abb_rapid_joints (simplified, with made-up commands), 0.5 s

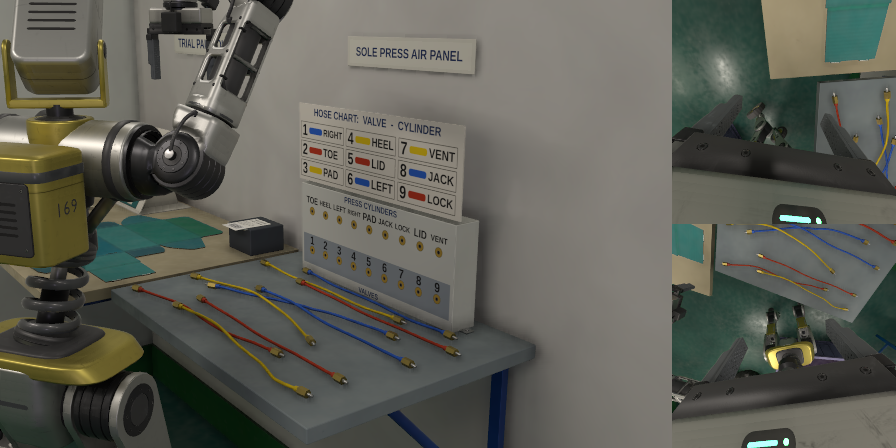R joints 154 16 -112 83 -31 100 -121, 337 -51 525, 0 0 -100, 0 -100 0, 110. L joints 64 69 -60 114 -102 98 -99, 405 328 196, 8 6 -99, 64 -77 0, 110. Torso joints 454. Base. Camera -974 -828 617, 91 33 -25, 34 -94 1
T_ROB_R: MoveAbsJ [153.8,16.1,-112.1,82.6,-30.7,100.0,-120.6], v10, fine, tool0;
T_ROB_R: g_MoveTo 110.0;
T_ROB_L: MoveAbsJ [63.8,68.7,-60.0,114.2,-102.0,97.7,-98.5], v10, fine, tool0;
T_ROB_L: g_MoveTo 110.0;
Set_torso [454.1];
Set_base [0.0,0.0,0.0];

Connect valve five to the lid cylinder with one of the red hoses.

T_ROB_R: MoveAbsJ [153.8,16.3,-112.1,82.6,-30.8,100.1,-120.7], v300, fine, tool0;
T_ROB_L: MoveAbsJ [64.0,68.4,-60.1,114.0,-102.1,97.9,-98.5], v400, fine, tool0;
Set_base [65.4,-9.0,-16.4];
